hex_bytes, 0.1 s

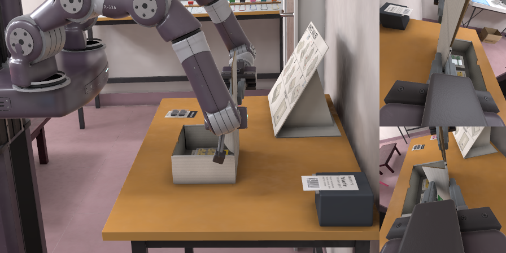R 67 489 1450, 10 34 94, 100 -2 -10, 29. L 98 490 1624, -16 33 -93, -99 -1 17, 8. Base. Camera 652, -2 33 94, 100 5 0

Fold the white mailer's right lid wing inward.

80782C8098288047F6CE2800800800800800800FFF800800800
